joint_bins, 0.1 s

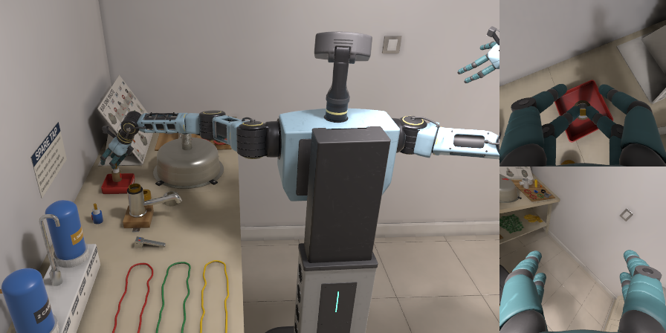R joints 92 121 -35 97 -48 95 -141, 265 -500 1353, 79 29 -53, 55 -72 42, 112, tips 19 -66 131, 19 66 131, -19 66 131, -19 -66 131. L joints 77 20 91 57 -68 -54 73, 456 755 931, 24 49 -83, 90 -44 0, 44, tips 18 30 131, 19 -30 131, -19 -10 130, -19 11 130. Torso joints 709. Base. Camera -1166 326 1808, 87 -6 -49, -7 -100 0

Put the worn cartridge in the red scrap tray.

128 128 128 128 128 128 128 255 128 128 128 128 128 128 128 128 128 128 128 128 125 129 129 126 129 130 129 99 128 128 128 128 128 128 128 128 128 128 128 128 128 128 128 128
